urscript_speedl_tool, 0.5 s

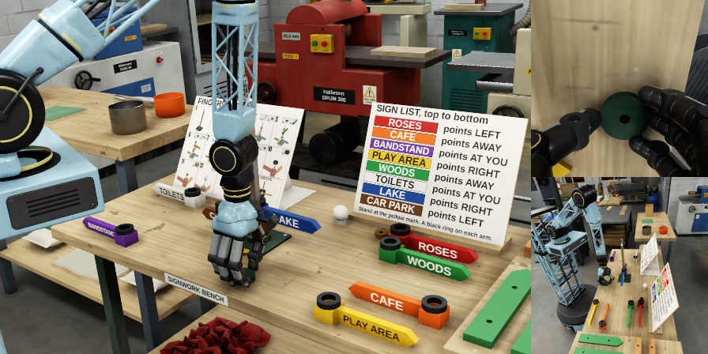R -99 687 1235, -1 100 0, -62 -1 -79, 50, tips 0 -32 175, 30 28 177, 0 41 178, -30 23 176. Base. Camera 711, -3 36 93, 100 7 0

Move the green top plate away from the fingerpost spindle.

speedl(in_tool([-0.050, -0.015, -0.065, 0.00, -0.04, 0.26]), a=5)
rq_move(133)
set_thumb([0.000, -0.032, 0.002])
set_index([0.000, 0.033, 0.001])
set_middle([0.000, 0.024, -0.001])
set_ring([0.000, 0.039, 0.003])
set_base([0.000, 0.000, 0.000])
